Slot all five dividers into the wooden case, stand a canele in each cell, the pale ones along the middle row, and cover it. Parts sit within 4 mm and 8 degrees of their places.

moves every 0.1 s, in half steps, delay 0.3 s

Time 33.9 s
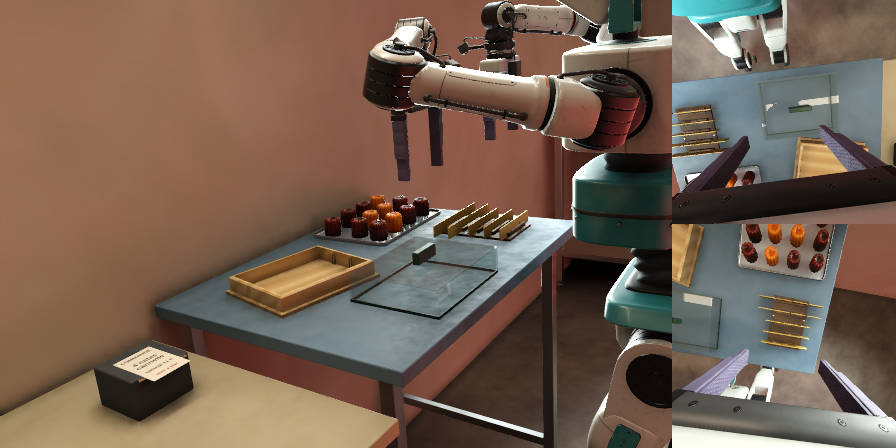C516 R593568633500600500558500581128e662511663 L538573572500600500442500419128e521519500

hold
B500500495
B500500482
R502500501 L502500501 B500500465
B500500450
L503500503 B500500440
R502500501 B500500437
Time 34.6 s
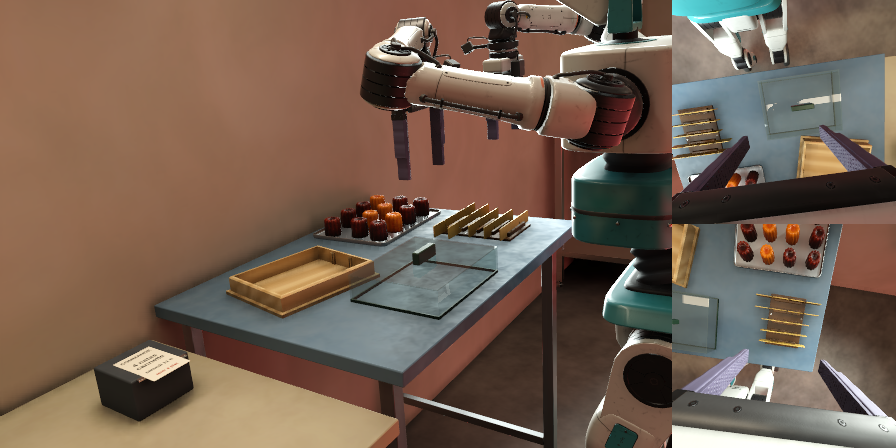C516 R597568635500600500561500579128e665511662 L539573576500600500439500421128e520519503

B500500440
B500500448
B500500460
R498500499 B500500476
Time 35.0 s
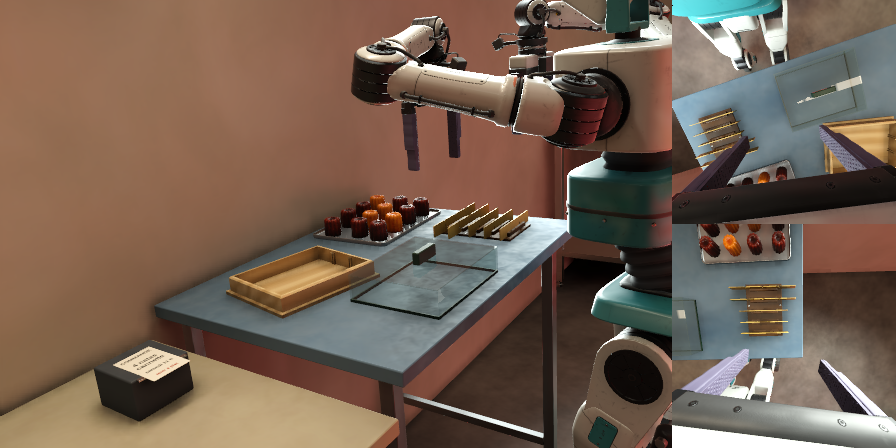C516 R617568641500600500575500567128e687512656 L549573594500600500425500433128e517519524

B502500489
R497500497 L497500497 B509500485
L497500500 B518500468
R501502506 B524499455
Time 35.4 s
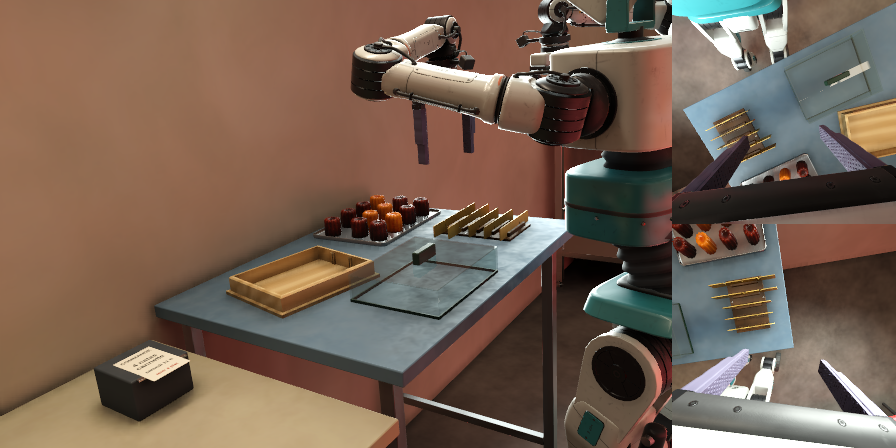C516 R628568643500600500581500558128e702512649 L556573604500600500419500442128e517519540

B525499454
B519499465
B509500483
R497498495
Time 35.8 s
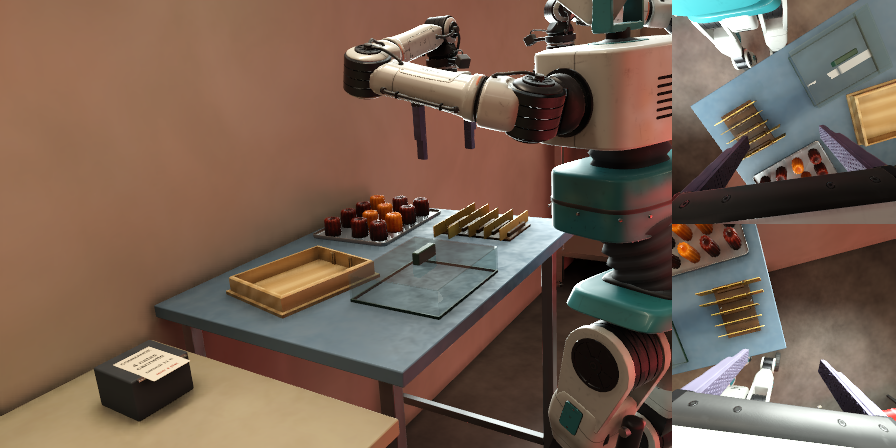C516 R635568651500600500587500550128e708512649 L559573619500600500413500450128e514519556

hold
hold
hold
R502500501
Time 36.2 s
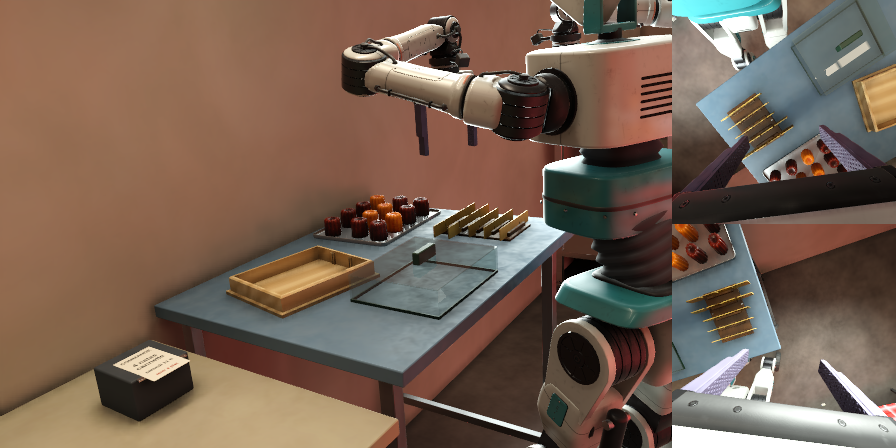C516 R638568654500600500589500545128e713512649 L561573625500600500411500455128e513519570

hold
hold
hold
R504500511 L500502503500496500460
R511500525 L501506506500490500460
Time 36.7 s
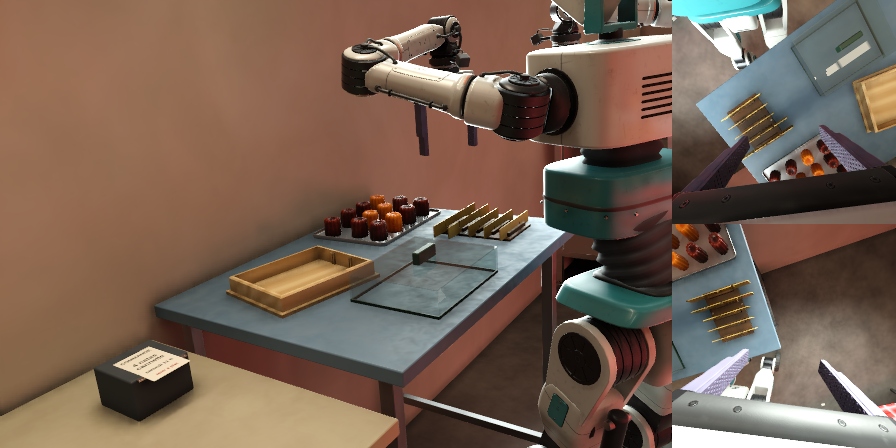C516 R638568654500600500589500545128e713512649 L561573625500600500411500454128e513519569

R522500546 L502512510500480500460
R529500565 L504516514500472500500
R533502574 L503518518500466500460
R531502572 L503520521500462500460
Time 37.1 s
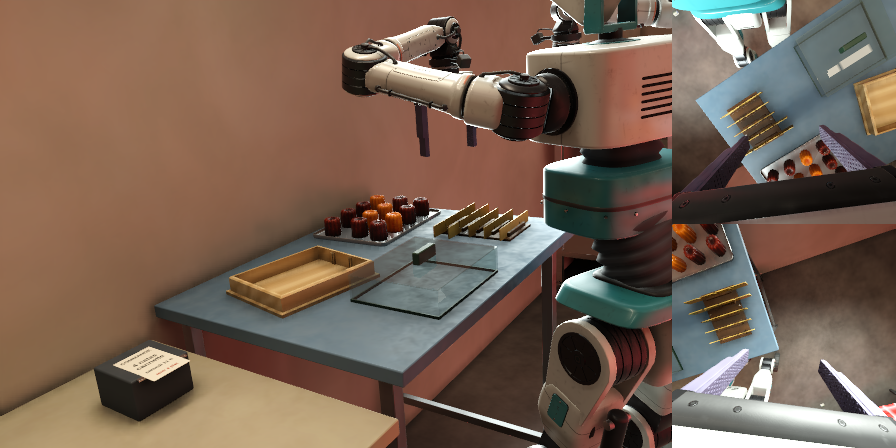C516 R640568658500600500589500546128e713512649 L561574626500600500414500449128e513519569

R524500553 L505522519500462500460
R515500533 L503522518500462500460
R506500515 L503520518500462500467
L505520519500464500500
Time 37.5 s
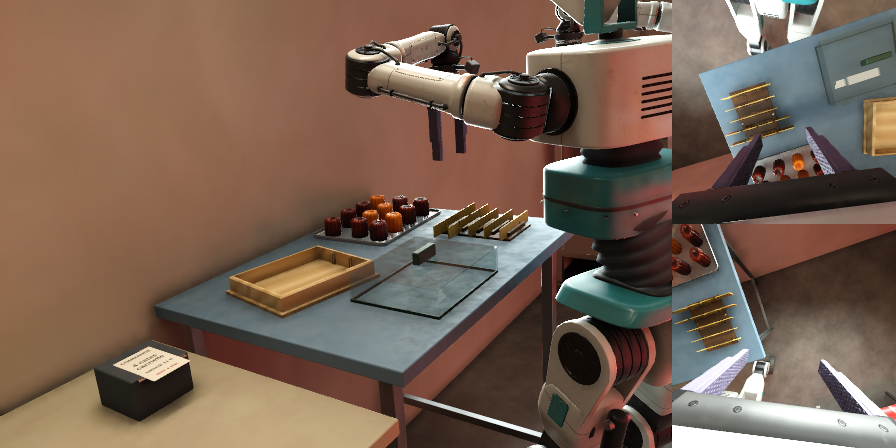C516 R647568673500600499589500545128e716516649 L562578630500600500430500428069e514520572

L505520519502464501500
L505520519502462501500
L505520519501462498500
L503522518501462498500e508500509
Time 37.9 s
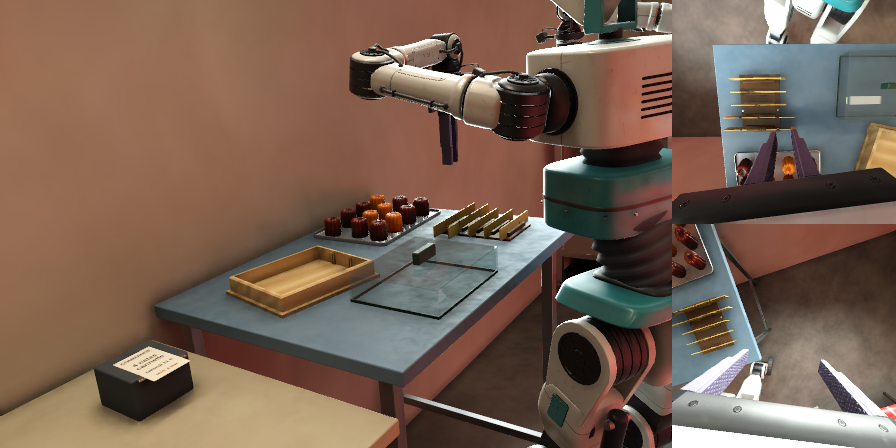C516 R648568676500600500589500545128e716516649 L563583634500600499454499411026e516522575

L503522518500462500500
L505520519500464500500
L505520519500464500500
L505520519502462501500
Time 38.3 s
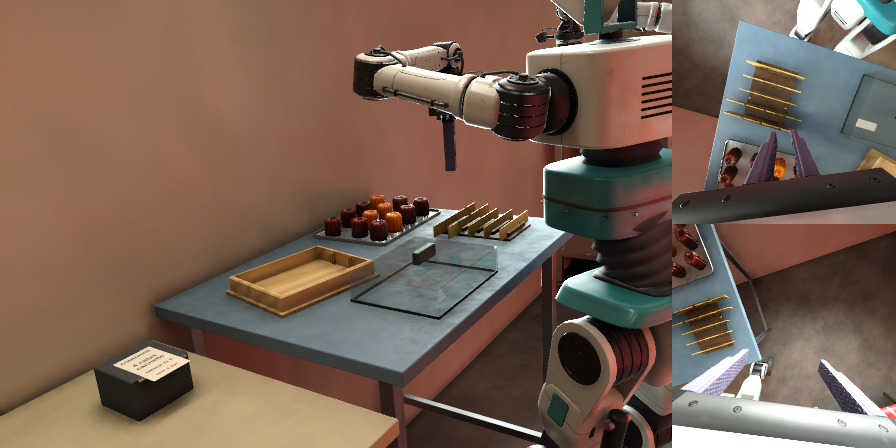C516 R648568676500600500589500545128e716516649 L563587638500600500479500402026e518523578

L502522520502462501500
L503522518500464500500
L505520519500462500500
L505520519500462500500
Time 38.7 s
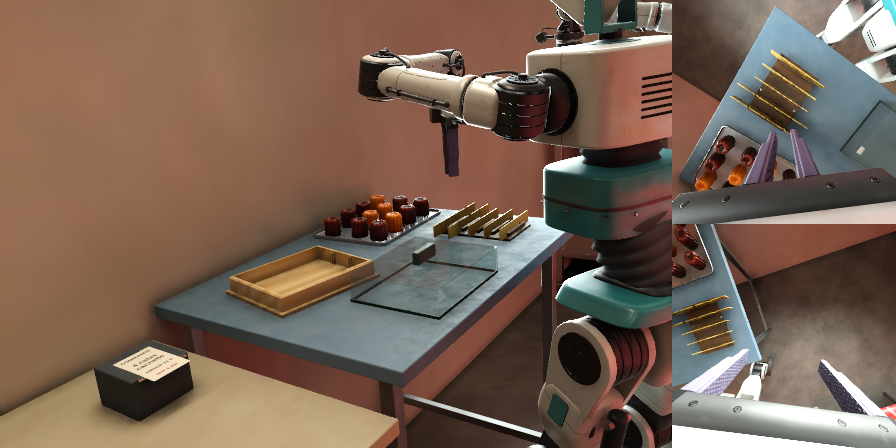C516 R648568676500600500589500545128e716516649 L564592643500600500512500401026e521524581

L505520519501464498500
L505520519503462500500
L505522519502462501500
L503522518500464500500
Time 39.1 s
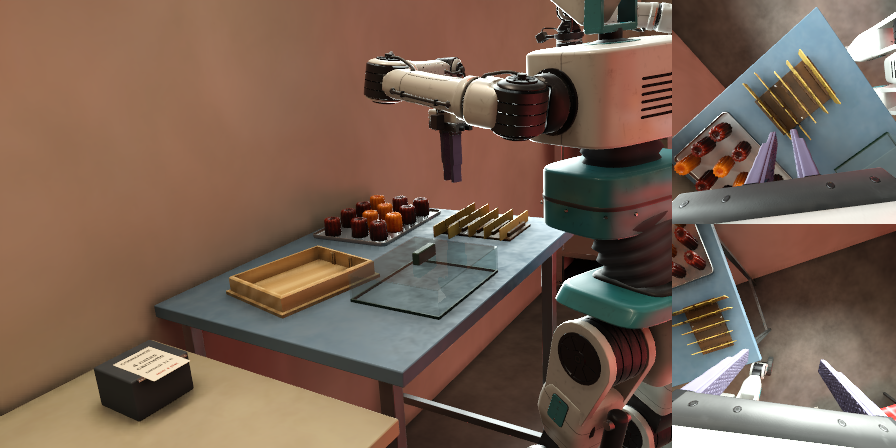C516 R648568676500600500589500545128e716516649 L565597647500600499540499408026e524526584

L503520518500464500500
L503524518500464500500
L504542517500468500500
L503558513502476501500
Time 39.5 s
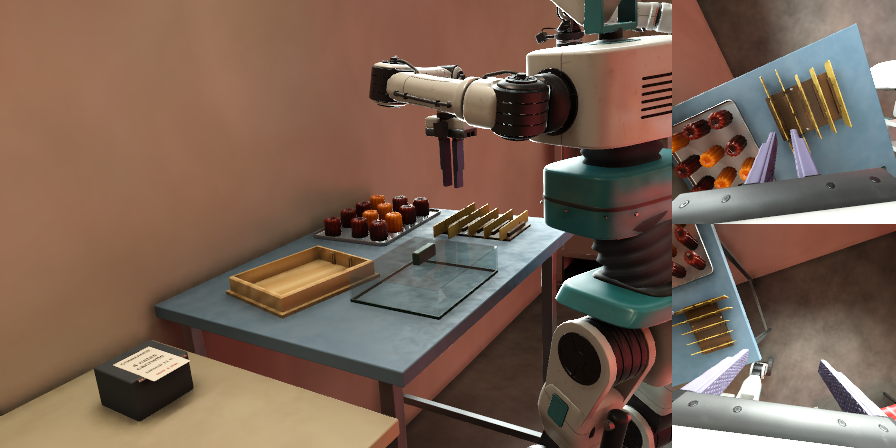C516 R648568676500600500589500545128e716516649 L566601651500600500562500421026e527528587

L499552507502488501500
L500536503
L502518501
hold
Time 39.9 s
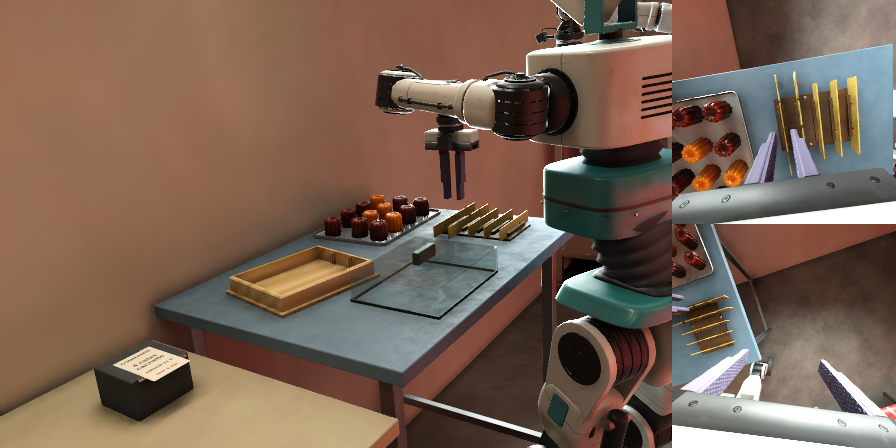C516 R648568676500600500589500545128e716516649 L567611655500600500579500439026e530533590

hold
hold
hold
L500508500
L501520498
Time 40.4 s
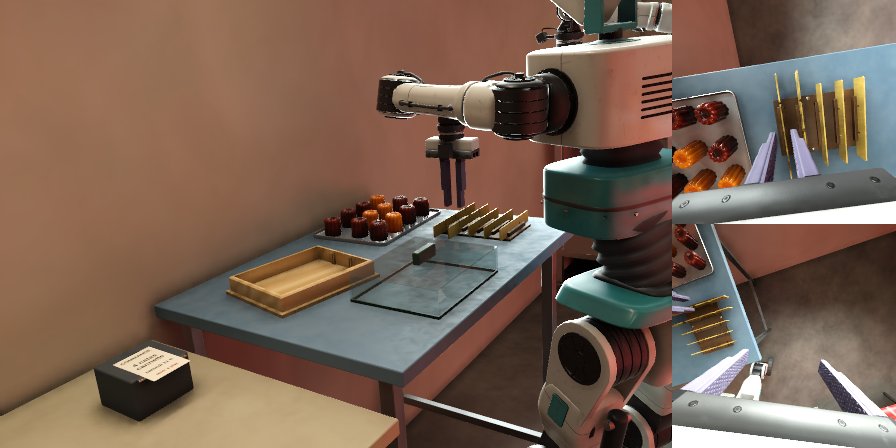C516 R648568676500600500589500545128e716516649 L567615655500600500580500439026e530535591

L501530498
L500534500
L500530500
L500522500501500498500
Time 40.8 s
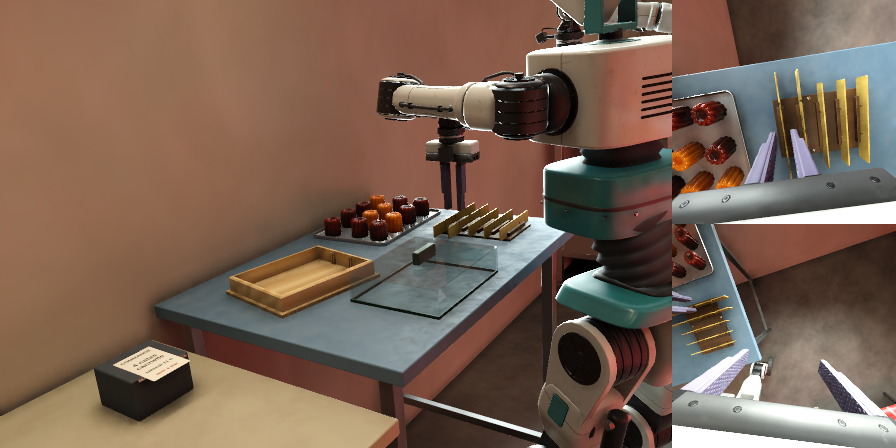C516 R648568676500600500589500545128e716516649 L567618655499600500579500439026e530536591

L500512500
hold
hold
L500500500500500500475
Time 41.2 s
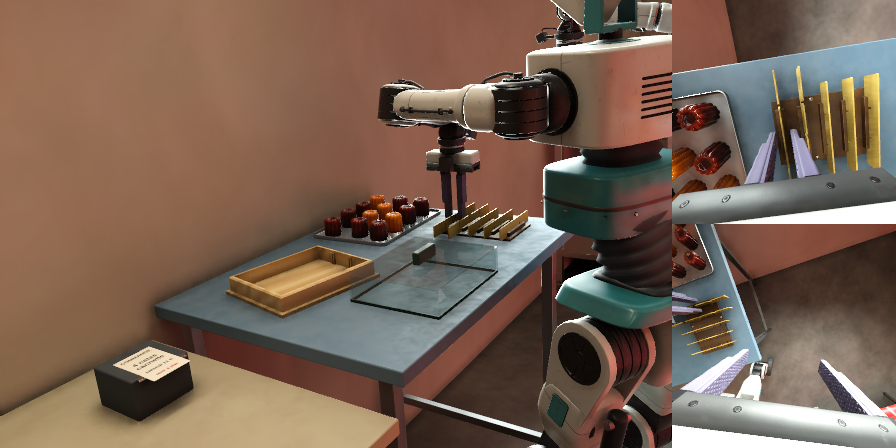C516 R648568676500600500589500545128e716516649 L567624655500600500579500439026e530540591

hold
hold
hold
hold
hold
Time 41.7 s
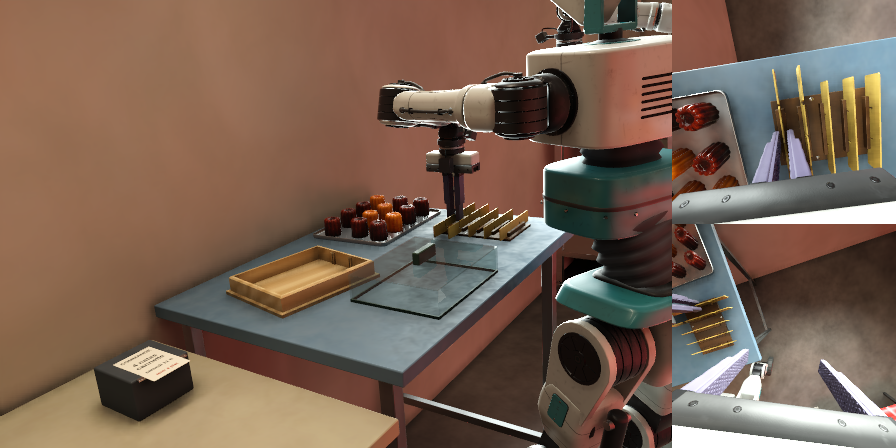C516 R648568676500600500589500545128e716516649 L567624655500600500579500439013e530540591

L500488500
L500472500
L497446497
L491428492e491456492
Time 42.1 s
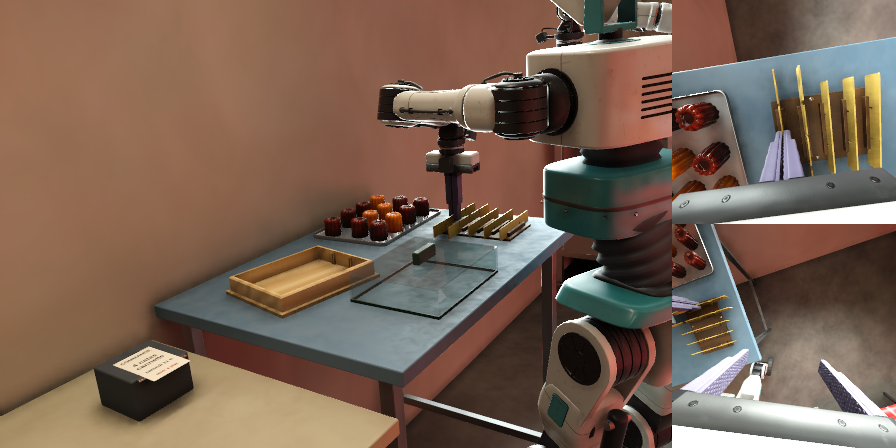C516 R648568676500600500589500545128e716516649 L567624655500600500579500439002e530540591

L465438474497502500500
L437460453497504500500
L421480442498504499500
L416494438499506502500
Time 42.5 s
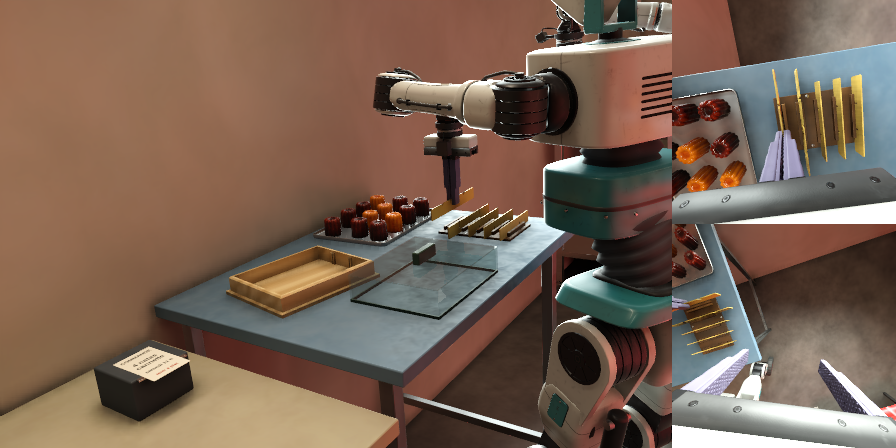C516 R648568676500600500589500545128e716516649 L565611653500600501579500439002e529534589

L417500437
L416500438499504502500
L414500437497506500500
L414502437497506500500
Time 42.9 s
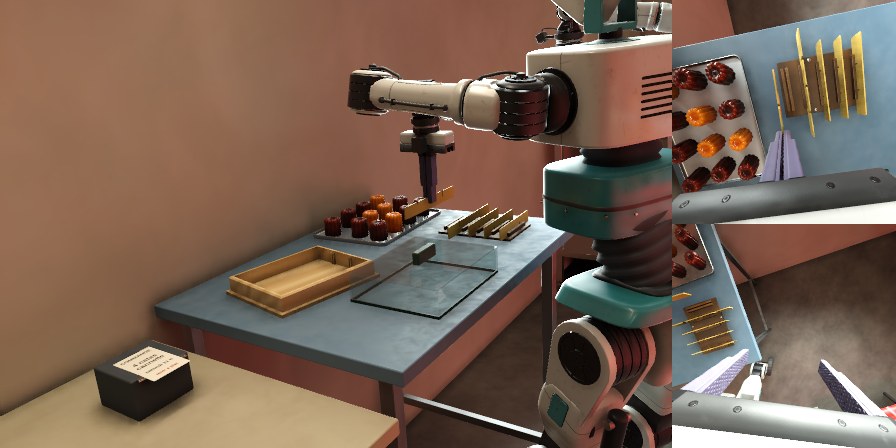C516 R648568676500600500589500545128e716516649 L548607640499600500577500436002e515530576

L416500438499504502500e469496428
L416500438497504503500
L416500438499506502500
L416500438497504500500
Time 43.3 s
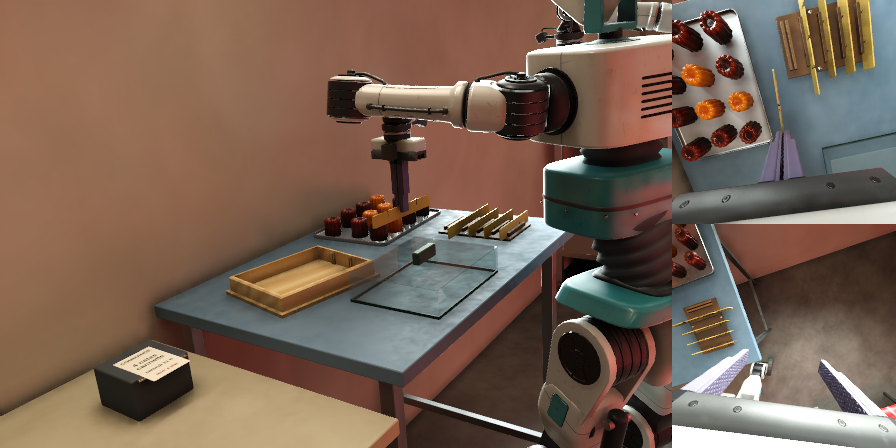C516 R648568676500600500589500545128e716516649 L528608627499600499574500433002e505531559

L416500438497504500500
L416500438499504502500
L414500437499506502500
L414500437499506502500
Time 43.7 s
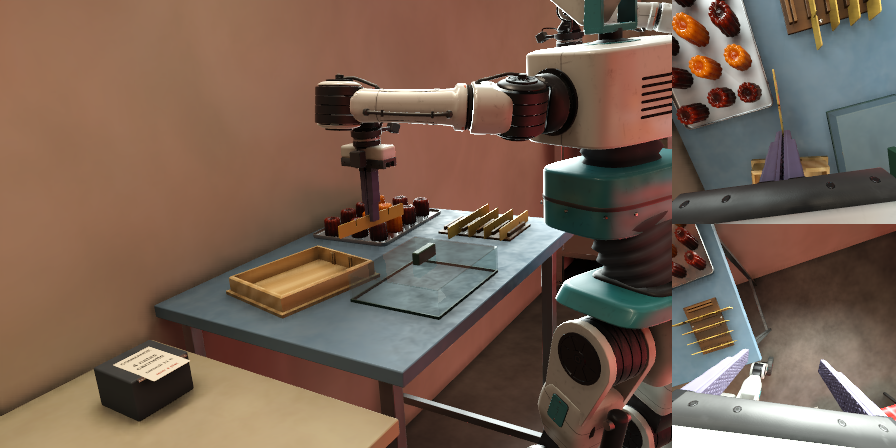C516 R648568676500600500589500545128e716516649 L512607614499600499572500431002e499532542

L416500438497504503500e500502446
L416500438497504503500e503500453
L416500438499504502500
L417502440499504502500
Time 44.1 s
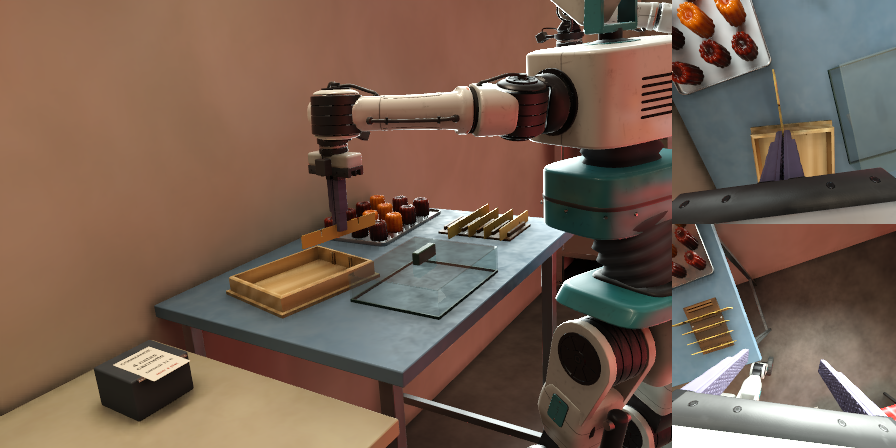C516 R648568676500600500589500545128e716516649 L491608599498600498569500428002e498534527

L425508446499504502500
L439516455499504502500
L463522472
L486524491
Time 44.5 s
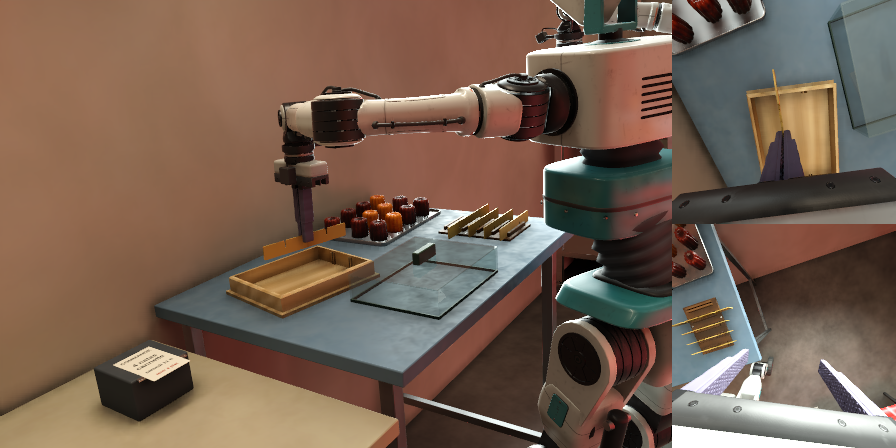C516 R648568676500600500589500545128e716516649 L474608587497600498567500426002e499535517

L498516499
L500504500
hold
hold
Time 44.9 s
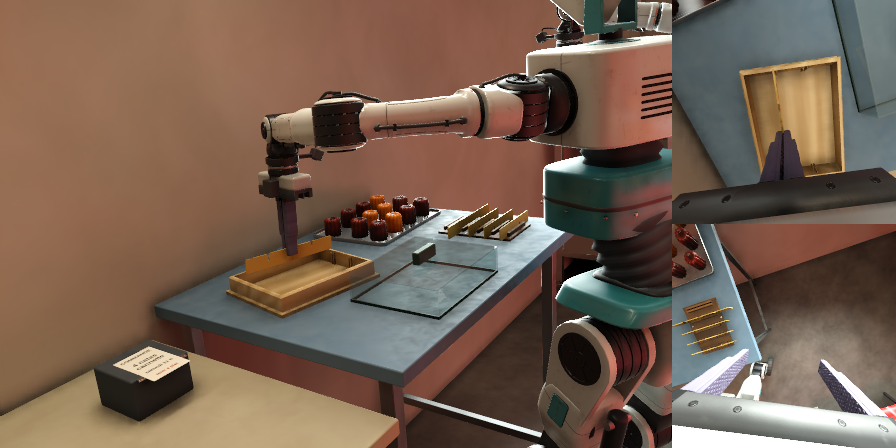C516 R648568676500600500589500545128e716516649 L465613580497600497566500424002e499537514

hold
L502502501
L502506501
L502510501500502500500
L502512501
L503510503
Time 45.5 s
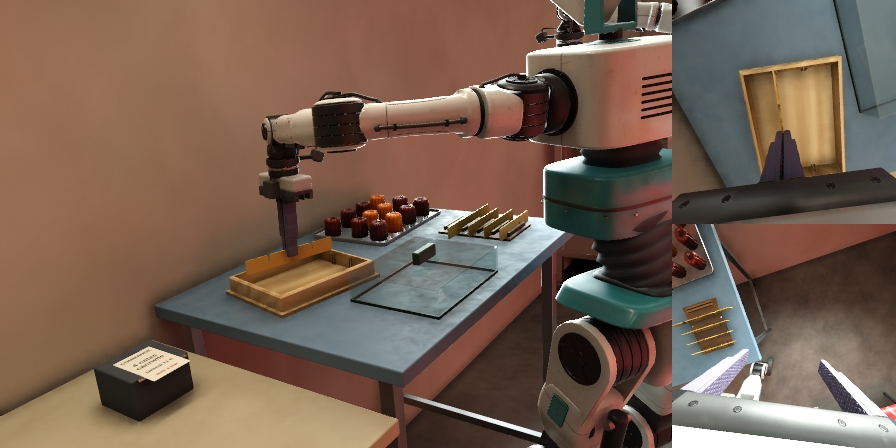C516 R648568676500600500589500545128e716516649 L465613580496600497566500425002e499537514

L503506503
L502506504501500498500
L500508503503500497500
L500510500503500497500
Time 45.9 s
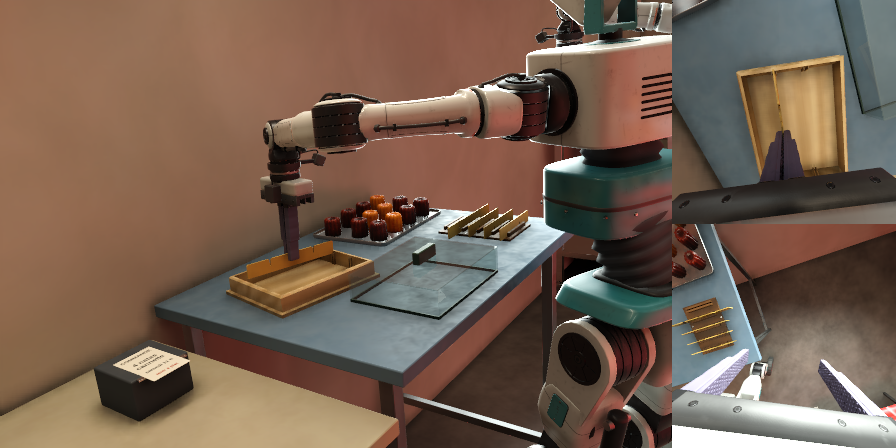C516 R648568676500600500589500545128e716516649 L466615581496600497565500424002e499537515

L498512499503500497500
L498512499
L500510500501500498500
L500510500501500498500
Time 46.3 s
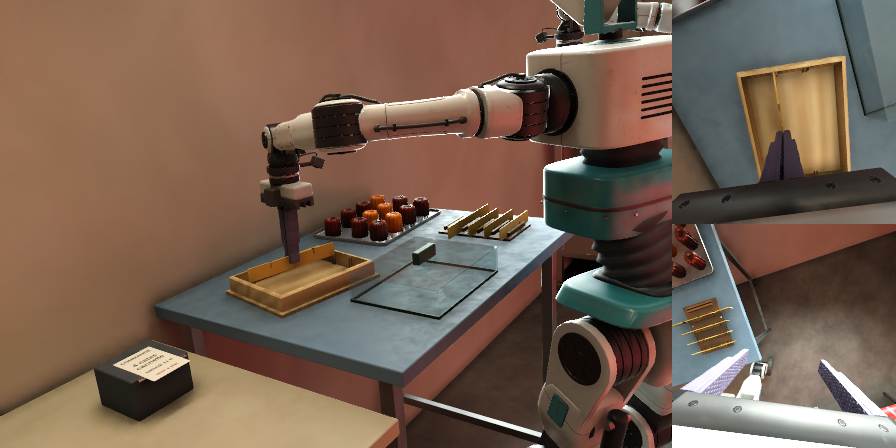C516 R648568676500600500589500545128e716516649 L466617581498600499565500424002e499538515

L500510500
L500512500
L500512500
L500512500
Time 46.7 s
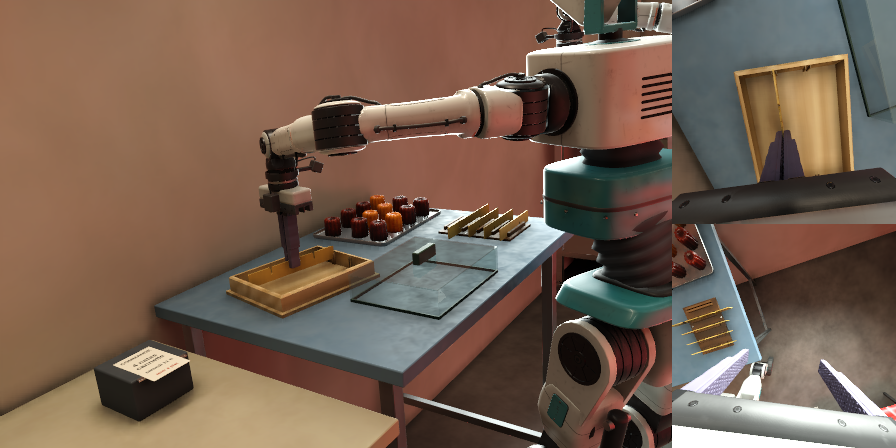C516 R648568676500600500589500545128e716516649 L466620581500600500565500424002e499538515

L500510500
L500510500
L500508500
hold
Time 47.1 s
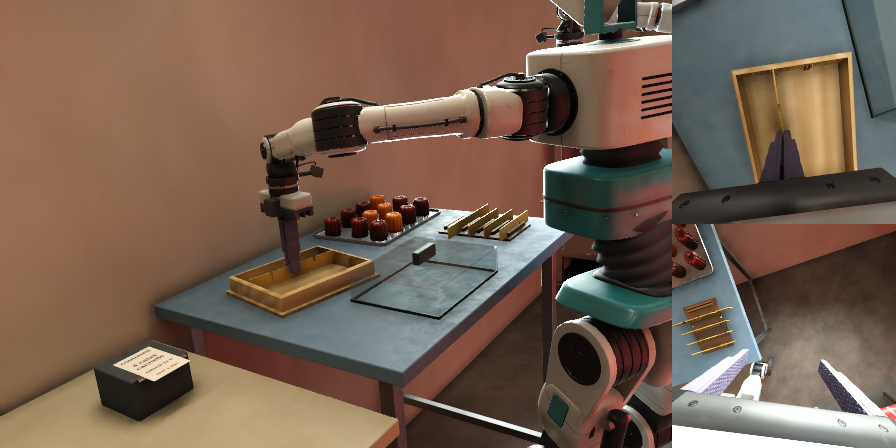C516 R648568676500600500589500545128e716516649 L466622581500600499565500424002e499539515

L498502499500500500500
hold
L500500500500500500518
hold
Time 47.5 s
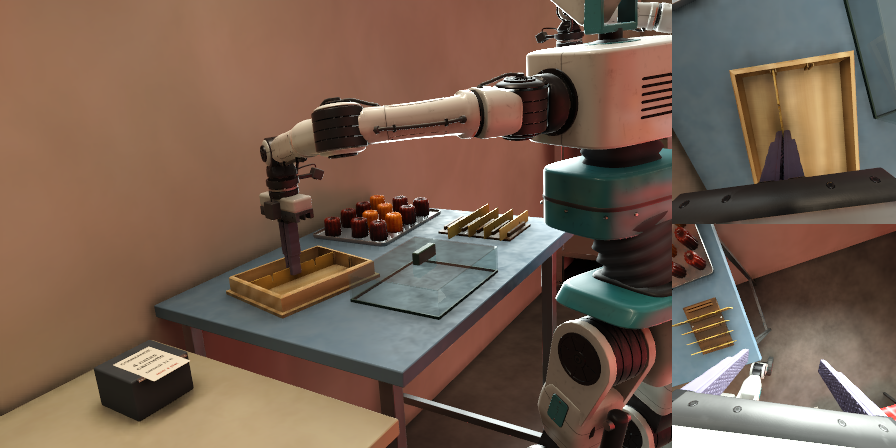C516 R648568676500600500589500545128e716516649 L466623581500600500565500424002e499539516

hold
hold
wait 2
L500500500500500500506
L500492500
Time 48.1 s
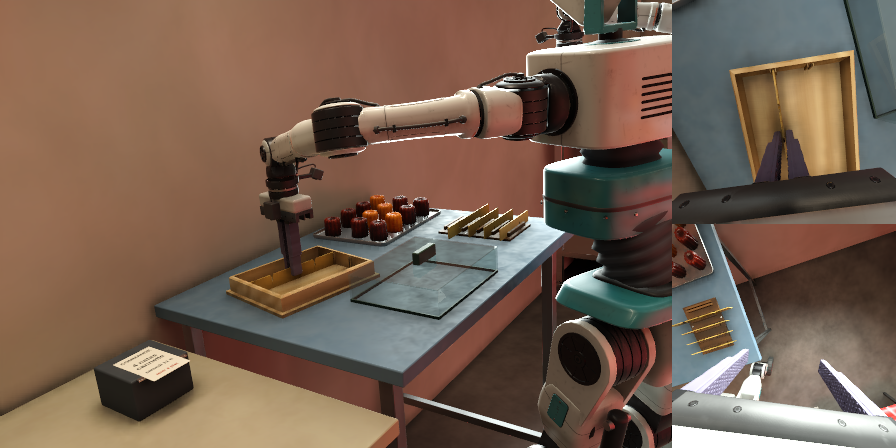C516 R648568676500600500589500545128e716516649 L466623581500600500565500424010e499539516

L500478500
L515462510
L536452522500498500500
L559464536500496500500e500486510
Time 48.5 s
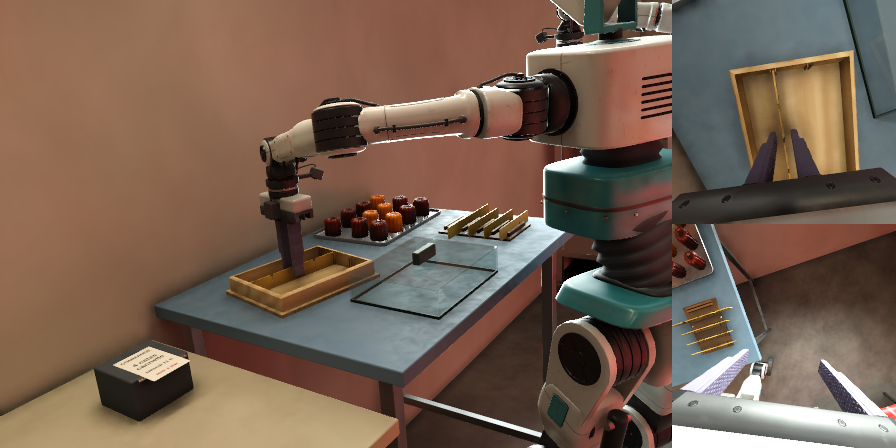C516 R648568676500600500589500545128e716516649 L466623581500600500565500424026e499539515

L579486549500496500500e497488523
L591498557500496500500e496490533
L592502558500494500500
L592500558500494500500
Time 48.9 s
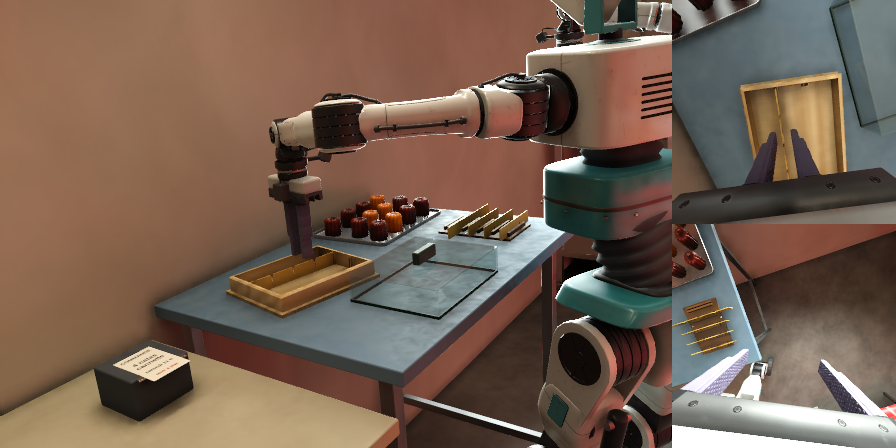C516 R648568676500600500589500545128e716516649 L473614586500600500566500425026e499537515

L592500558500494497500
L592500558500494497500
L594500556
L594500556500496500500e507492568
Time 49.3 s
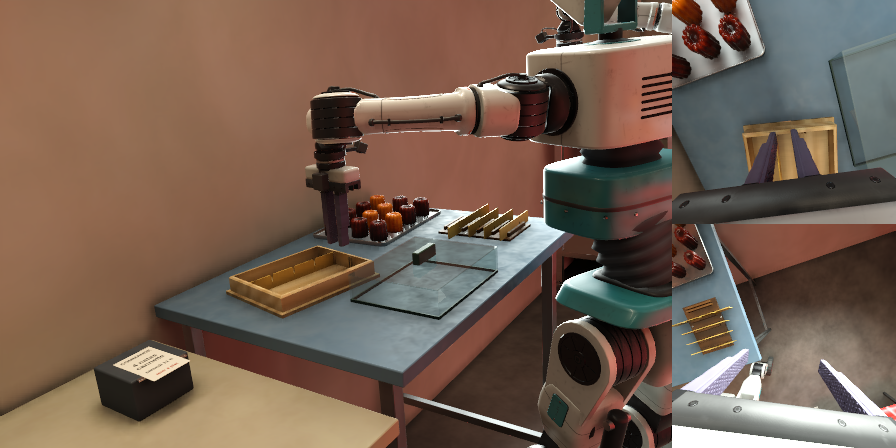C516 R648568676500600500589500545128e716516649 L491614597499600500569500427026e498535524

L591500557501494498500e513486575
L589500558501494498500e517490576
Re500494497 L589500558
L592500558500496500500
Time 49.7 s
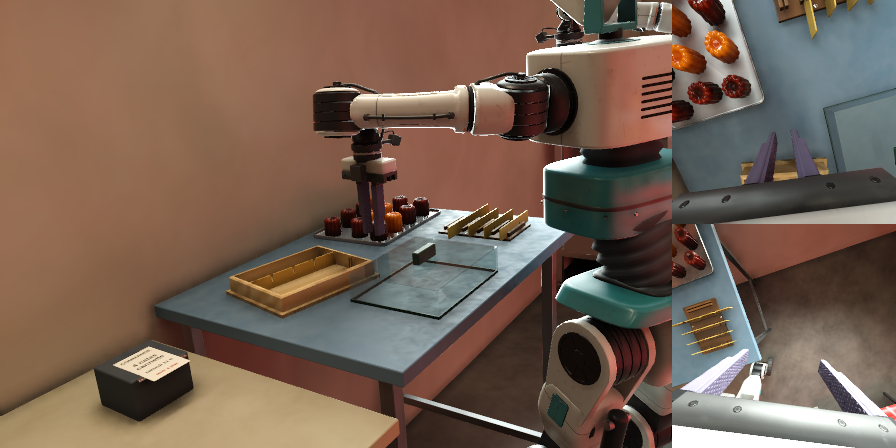C516 R648568676500600500589500545128e716516649 L515614611500600499572500430026e499534539

L592500558501494498500
L591500557501494498500
L591500557503494500500
L592500558502496501500
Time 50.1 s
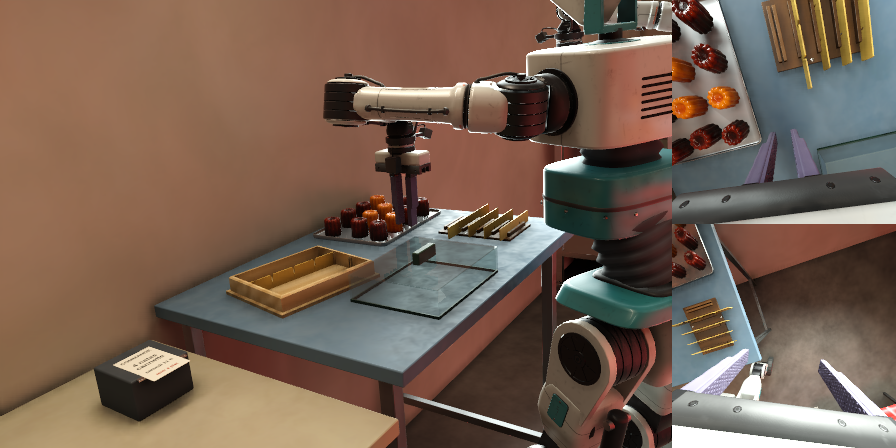C516 R648568676500600500589500545128e716515648 L535614624500600499574500433026e504532558

L591500557500496500500
L588500554501496498500
L580500551501496498500
L559500538501496498500
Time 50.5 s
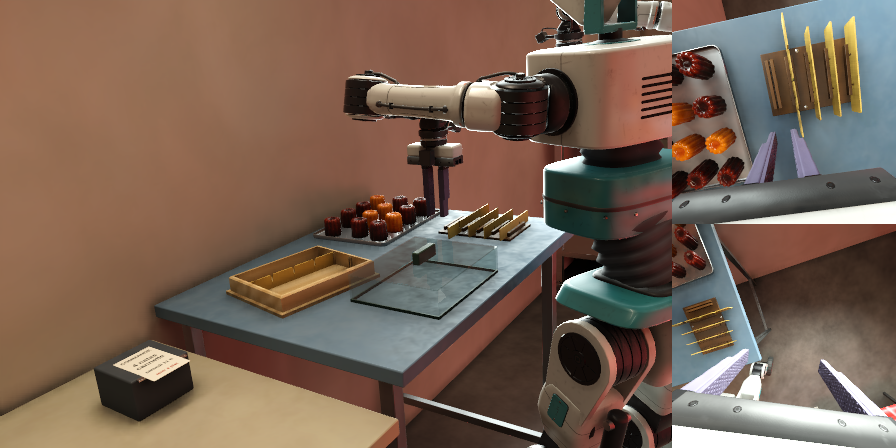C516 R648568676500600500589500545128e716515648 L556614637499600500577500436026e515533576

L538502523
L517504511
L505502504
hold
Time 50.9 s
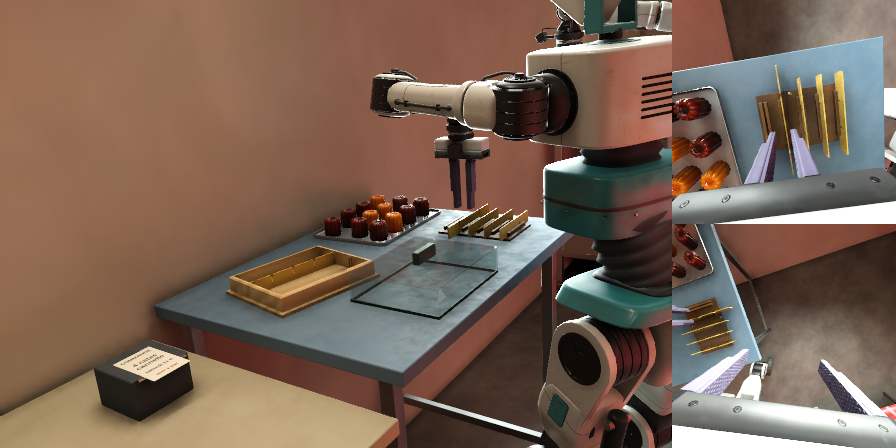C516 R648568676500600500589500545128e716515648 L573614647500600499579499439026e528534589

hold
hold
L500510500
L500520500e503502503
L500530500
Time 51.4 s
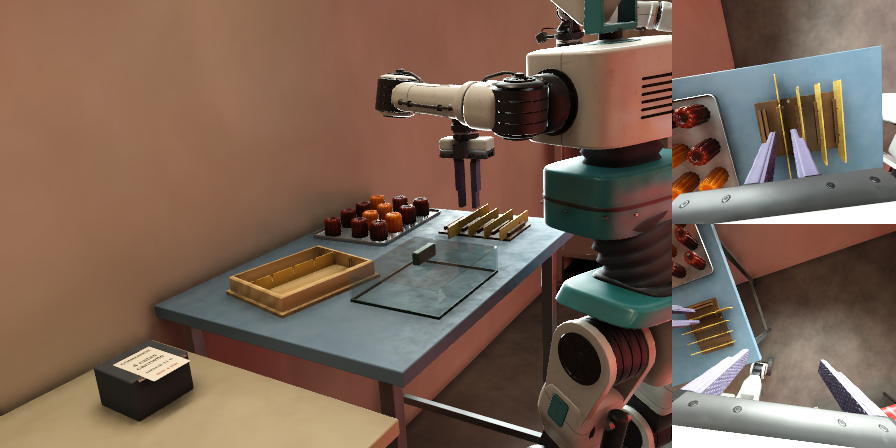C516 R648568676500600500589500545128e716515648 L575615649500600500579500439026e529535590

L500534500502498501500
L500532500
L498524499
L498514499
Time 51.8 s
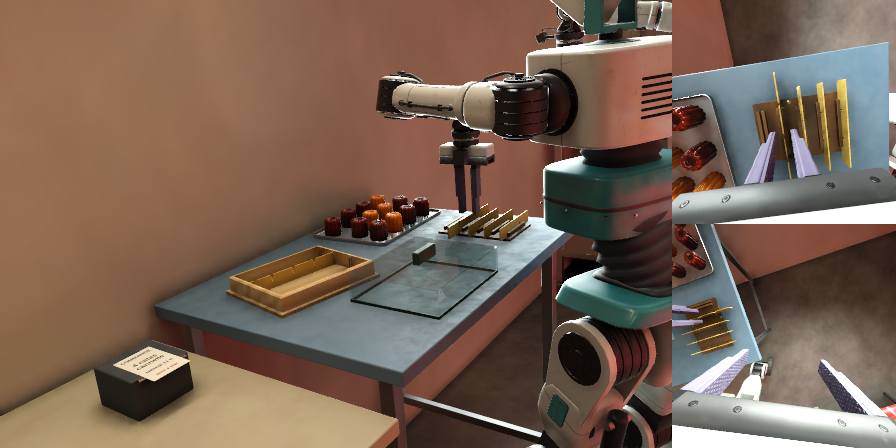C516 R648568676500600500589500545128e716516648 L575619649500600500579500439026e530536591

L500504500
hold
L500498500500500500474
hold
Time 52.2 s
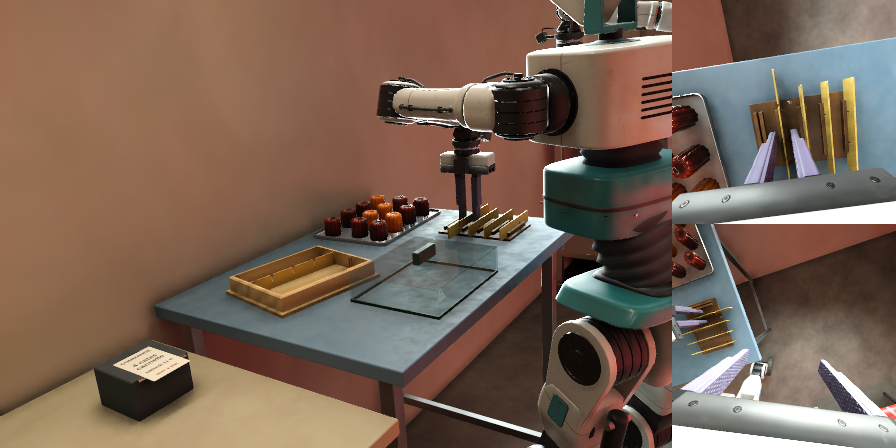C516 R648568676500600500589500545128e716515648 L575624649500600500580500440026e530538591

hold
L500500500
hold
hold
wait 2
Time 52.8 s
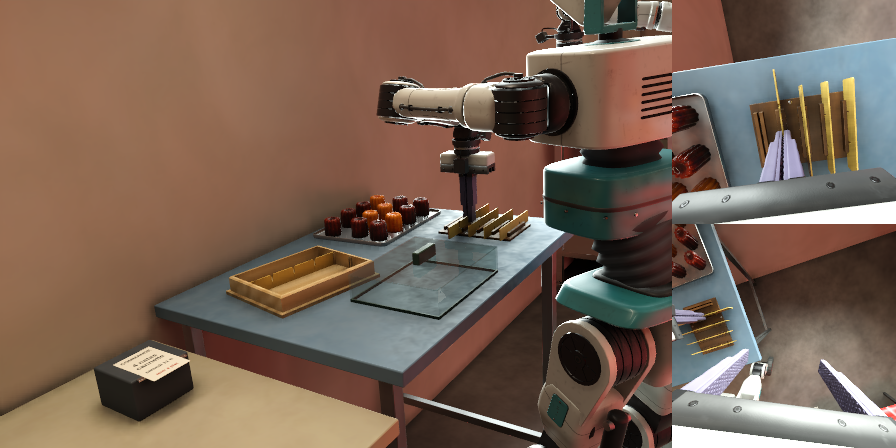C516 R648568676500600500589500545128e716515648 L575624649500600500580500440002e530538591

L500488500
L500472500
L497446497
L489428491
L465436474499504502500
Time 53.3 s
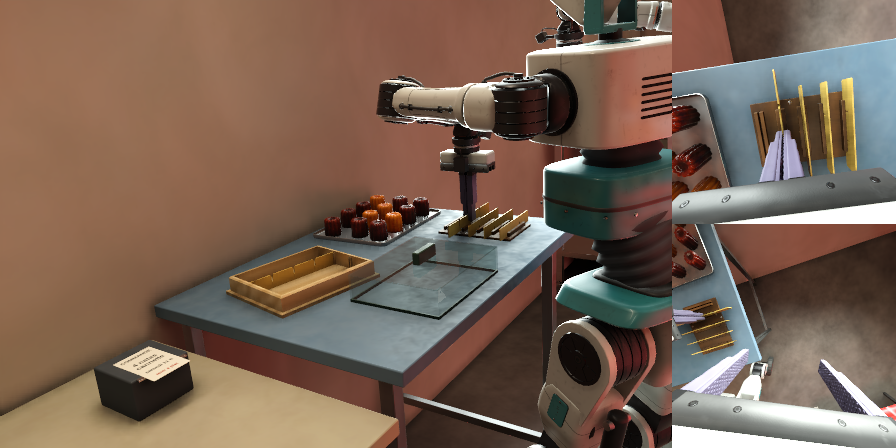C516 R648568676500600500589500545128e716515648 L575623649500600500580500440002e530538591

L437460451
L423480439497504500500
L417494434497506500500
L417500434497506500500
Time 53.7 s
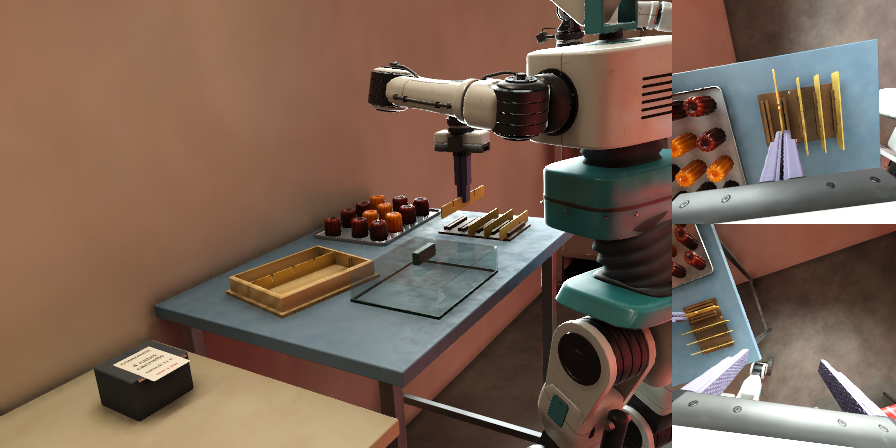C516 R648568676500600500589500545128e716515648 L570609644499600501579501438002e526531587

L417502434497504500500
L417500434499504502500e455494419
L417500434499506502500
L417500434497506500500
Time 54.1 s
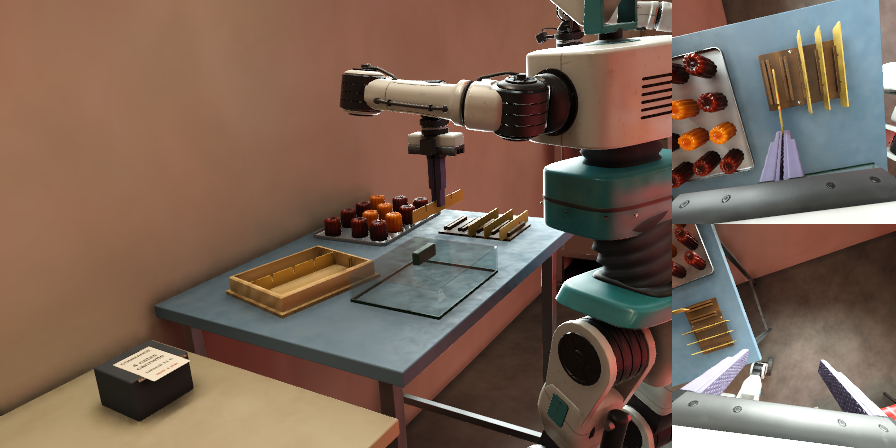C516 R648568676500600500589500545128e716516648 L554607632499600500577500436002e511530571

L417502434496504502500
L417500434497504503500
L418500433499506502500
L417500434499506502500
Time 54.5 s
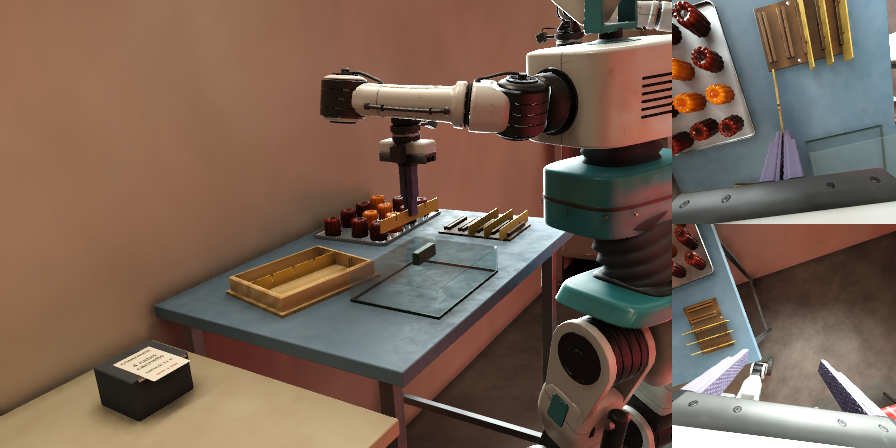C516 R648568676500600500589500545128e716515648 L532607615499600499574500432002e502530551

L417500434499504502500
L417500434497504500500
L417500434497506500500
L417500434497506503500
